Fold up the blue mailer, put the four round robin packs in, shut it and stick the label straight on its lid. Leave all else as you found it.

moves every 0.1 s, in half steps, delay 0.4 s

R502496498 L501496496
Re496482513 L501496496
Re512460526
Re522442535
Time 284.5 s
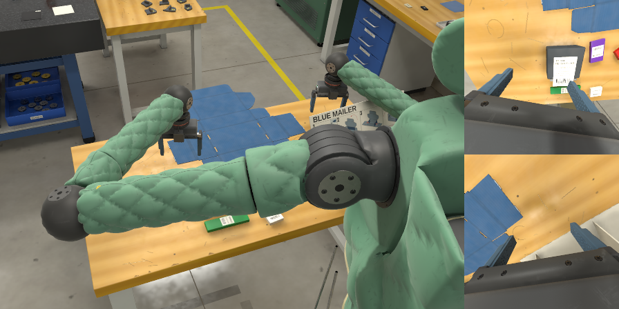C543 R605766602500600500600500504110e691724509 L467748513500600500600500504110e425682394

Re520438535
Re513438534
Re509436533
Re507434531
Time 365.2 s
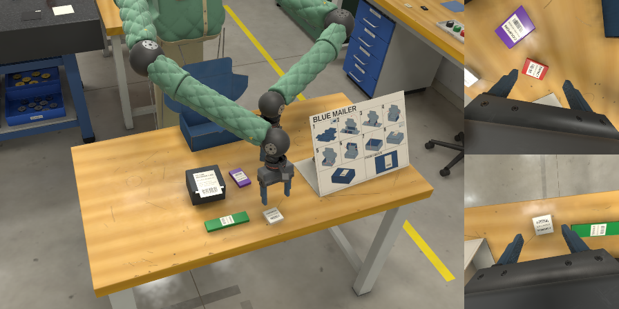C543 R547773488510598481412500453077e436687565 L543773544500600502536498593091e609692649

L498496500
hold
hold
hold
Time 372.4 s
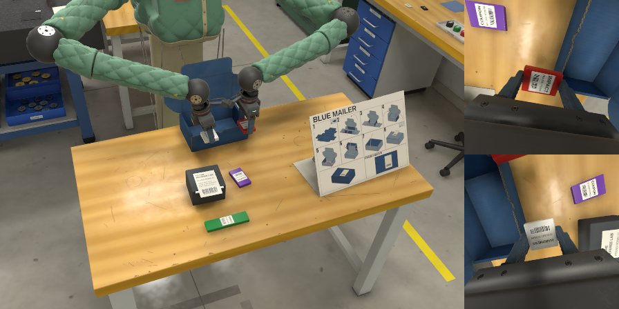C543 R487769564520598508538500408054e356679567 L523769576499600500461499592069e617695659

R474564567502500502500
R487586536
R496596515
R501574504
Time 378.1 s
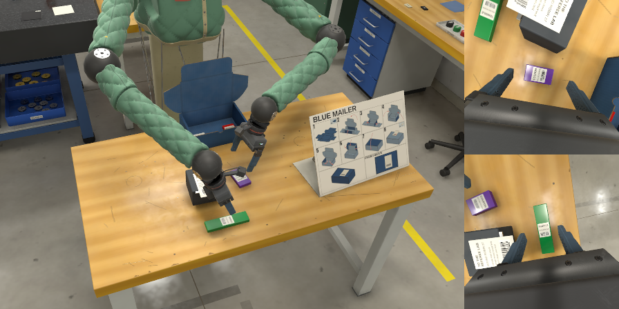C543 R507777481531594514537501407063e402697561 L518776532470594484452499588107e603711647

R499512504 L499514504e483518493
hold
hold
R500496502500500500471 L500496502500500500472
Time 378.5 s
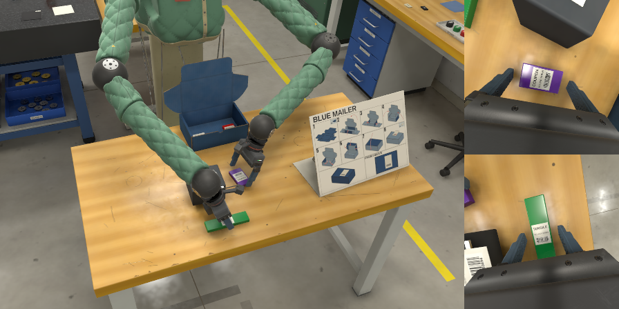C543 R507795480532594513535501406063e405704563 L518794532470594484451499587107e600718648

hold
hold
hold
hold
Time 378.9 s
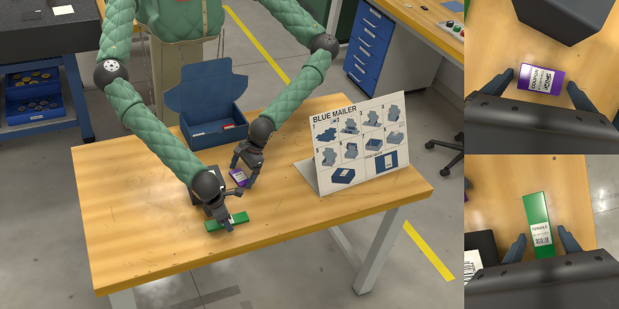C543 R507795480532594512535500406063e406704563 L518795532470594484451499587107e600718648

R501496504500500500493 L500496502500500500493
R501490504 L500492502
R501466504 L500468502500500500504
R499436504498500500504 L501440504
R498410510e505466491 L499414506
R497394521500500500500e491456493 L496402515
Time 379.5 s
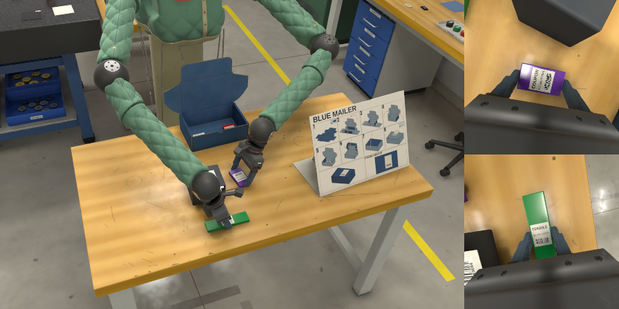C543 R507795480532594513535501406039e406704563 L518795532470594484451499587084e600718648

R495402545e475460494 L486416543500504500500
R490422566e459470498 L474440571500506500500e523482517
R489438585e452476501 L467466586500508500500e523492521
R486452593502498500500e452480503 L466480592500508502500e524502527
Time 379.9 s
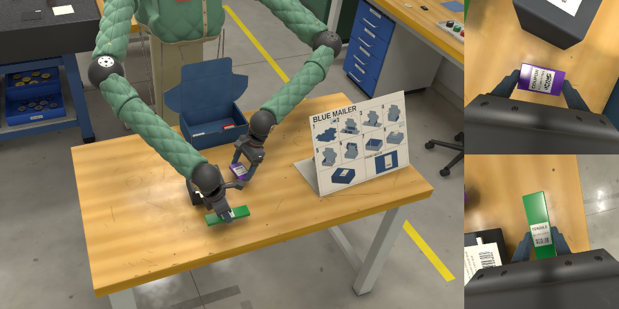C543 R507781481532594512535500406039e398695561 L518781533470594484450499587084e603711648

R485462601e452486505 L464490598500510502500e522508527
R485464603500498500500e455488507 L464490597500510500500e518508524
R486474605500496500500e460492506 L469490586502508500500e513508518
R486484605e465496507 L474492569502506502500e508508513
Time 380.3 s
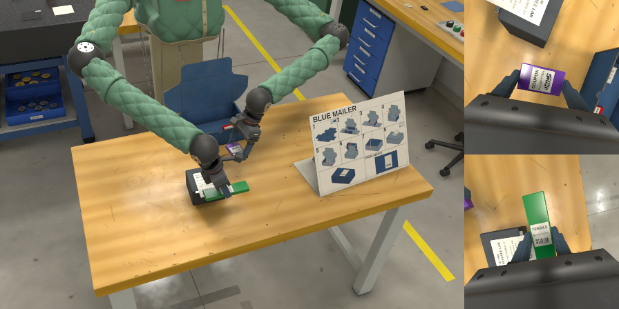C543 R505766496532594512535500406039e382686561 L512771548470594484454500589084e611707654

R486496605e471498506 L488496540
R486504605 L496496515500502500500
R484514608502498502500
R486522605e479516507
